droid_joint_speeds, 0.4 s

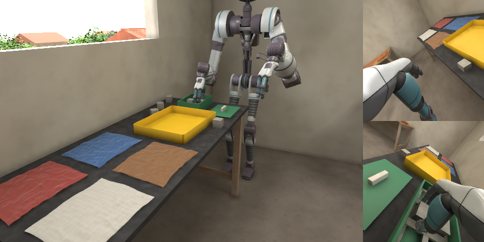R joints 6 14 -13 121 6 -81 14, 536 -151 57, 0 0 -100, 100 9 0, 56, tips 21 20 153, 30 96 155, 6 96 155. L joints 33 25 -3 101 24 -88 8, 723 350 214, 0 0 -100, -100 0 0, 119, tips 21 13 152, 30 -130 154, 6 -130 154. Torso joints 569. Base. Camera 2142 700 565, -79 -50 -35, -53 85 -3

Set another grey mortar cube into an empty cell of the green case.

[0.03, 0.00, 0.00, 0.05, 0.01, -0.07, 0.00, 0.49, 0.000, -0.004, 0.000, 0.000, 0.003, 0.000, 0.000, 0.005, 0.000, 0.00, 0.00, 0.00, 0.00, 0.00, 0.00, 0.00, 0.00, 0.000, 0.000, 0.000, 0.000, 0.000, 0.000, 0.000, 0.000, 0.000, 0.000, 0.000, 0.000, 0.000]
